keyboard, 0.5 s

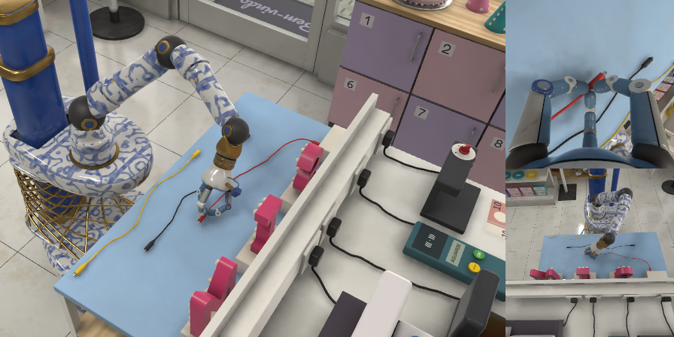R -39 1200 955, -28 84 -46, -96 -28 7, 7, tips 0 -11 133, 12 7 132, -9 6 133. Base. Camera 1225, 6 72 69, 100 -8 0

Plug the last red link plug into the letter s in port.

> r16 x7 thumb 0 5 -2 index -5 -3 -4 middle 5 -3 -3
